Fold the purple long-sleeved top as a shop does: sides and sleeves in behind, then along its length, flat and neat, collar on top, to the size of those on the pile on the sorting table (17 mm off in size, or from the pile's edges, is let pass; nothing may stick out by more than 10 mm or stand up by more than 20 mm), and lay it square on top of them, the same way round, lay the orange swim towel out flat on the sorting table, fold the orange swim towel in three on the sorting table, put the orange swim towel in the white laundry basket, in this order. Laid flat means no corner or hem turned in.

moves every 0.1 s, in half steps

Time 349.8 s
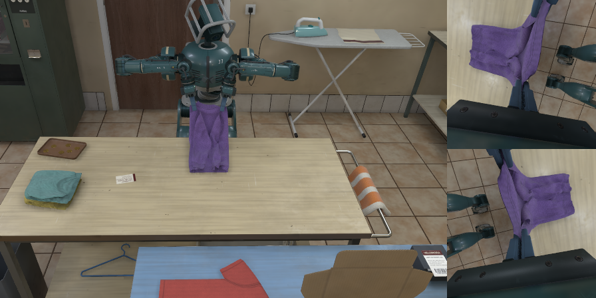C536 R471757671522596480504479402003e386712693 L505757672480596479496521598003e588716700

R498500534 L498500534 B518500500
R498500534 L498500534 B517500500
R500500533e497488508 L500500533 B517500500
R499500531 L499500531 B516500500
R497500532 L499500531e503488507 B516500500
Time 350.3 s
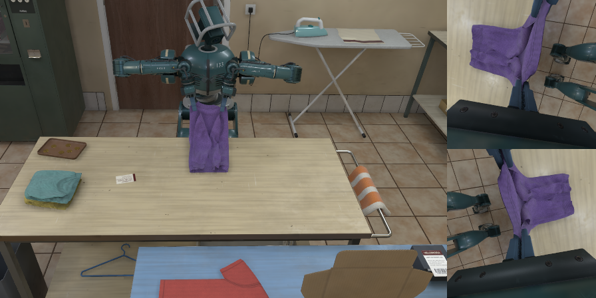C536 R471757670522596480504479402003e385710686 L505757672480596479496521598003e589715692

R496500530 L499500531 B515500501
R498500529 L500500529 B515500501
R500502529 L499500527 B514500500
R499500527 L499500527 B513500500
R498500525 L499500527 B512500500
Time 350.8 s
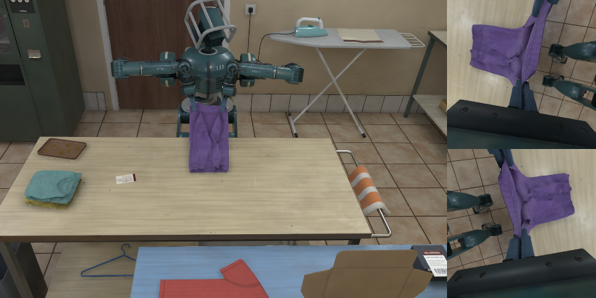C536 R471757670522596481504479402003e385709679 L505758672480596479496521598003e590713686

R500500524 L500500524 B512500500
R500500520 L498500521 B511500500
R499500518 L497500519 B510500500
R497500519 L499500518 B509500500
R499500518 L499500518 B509500500
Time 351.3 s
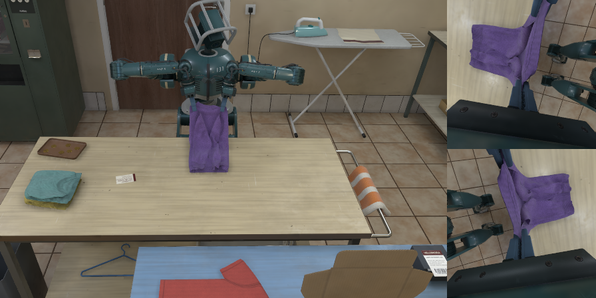C536 R471757670522596481504479402003e385708674 L505757672480596479496521598003e590711681

R500500515 L500500515 B508500500
R499500513 L499500513 B506500500
R499500512 L500500511 B505500500
R500500509 L500500509 B504500500
R500500504 L500500504 B503500500
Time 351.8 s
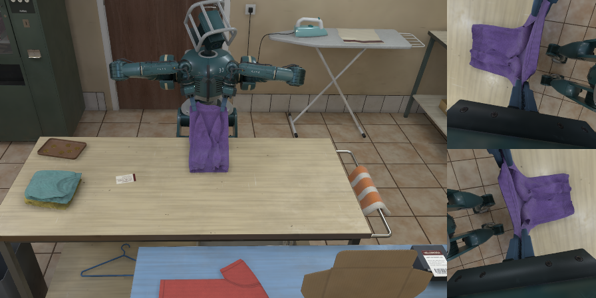C536 R472757670522596481504479402003e385707671 L505757671480596479496521598003e590711678

L499500503 B502500500
R499500503
hold
hold
hold
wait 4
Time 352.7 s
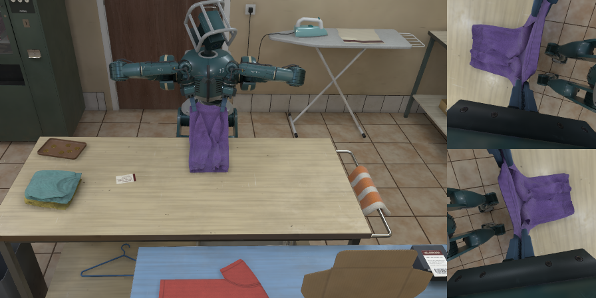C536 R471757670522596481504479402003e385707670 L505757671480596479496520598003e590711677

R500498491504500500500 L500498491504500500500
R500498480509500500500 L502498479509500500500
R501498469513500501500 L503498468515500500500
R504498461518500501500 L504498461518500501500
R504496456521500502500 L503496457521500502500
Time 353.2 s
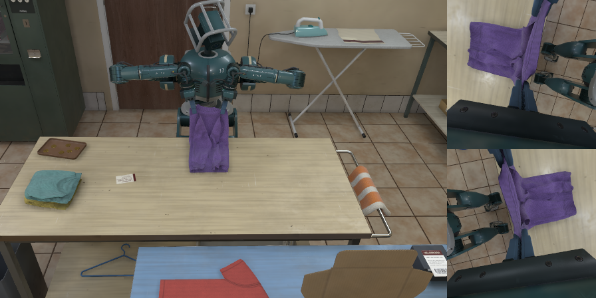C536 R472757664522597490504488401003e385710669 L505757665480597488496511599003e591714676

R504498454521500502500 L502498455521500502500
R502500455521500502500 L502500455520500500500
R503500457520500500500 L502500455518500501500
R503502457518500501500 L502502455518500501500
R502506455516500502500 L502506455516500502500
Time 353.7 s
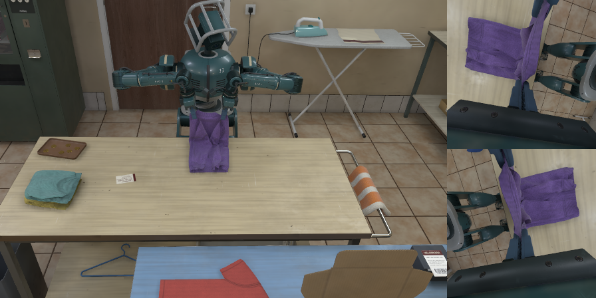C536 R472757652521598507504507400003e389715665 L506757653479598506496493600003e587718672

R502512455513502501500e520508486 L502510455515500500500e483508486
R502514455513502501500 L502514455513500501500
R503518457513500501500 L503518457513498501500
R503522459513500501500 L502522460513498501500
R503524459513500501500 L502524460513500501500
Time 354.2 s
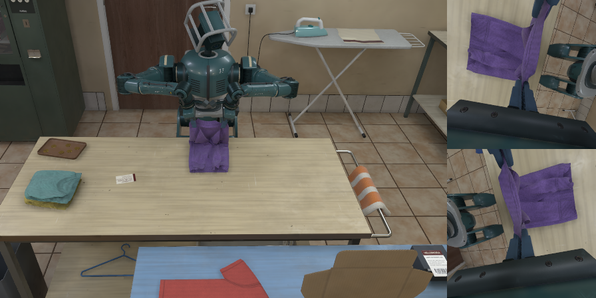C536 R473762640520596521504521402003e394719661 L506762641478596520496479598003e582722668

R502524462515500500500 L501524462513500501500
R501526462513500501500 L501526462513500501500
R503528463513500501500 L501528464513500501500
R504530465513500501500 L501530464513500501500
R502532466513500501500 L502532466513500501500
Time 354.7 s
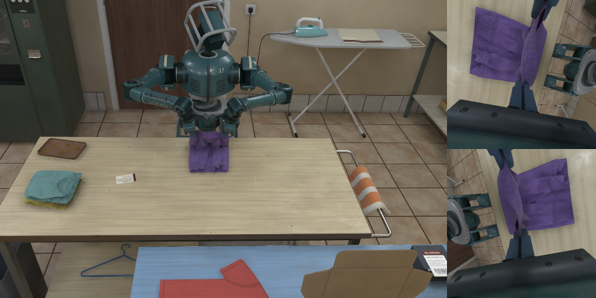C536 R473769630520592534504534406003e402724656 L507769631478592532496466594003e575727663

R500534467513500501500e530514489 L500534467513500501500
R501534469513500501500e535518486 L500536471513500501500
R503536472513500501500e536520488 L501538473513500501500
R502540475512500501500e538524487 L501540473513500501500
R501542478512500501500 L502540475513500501500
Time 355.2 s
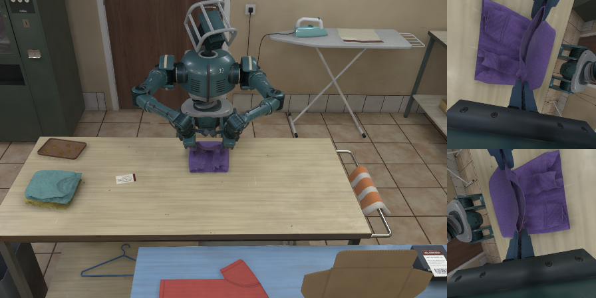C536 R474779622519587545504545411003e411730653 L507779624477587544497455589003e566733659

R501542478512500501500 L502542479511500500500
R503544481513500501500 L501544482511500500500
R502542484512500501500 L500544485511500500500
R500536489509500500500 L499536487509500500500
R500526491506500499500 L500524491507500501500
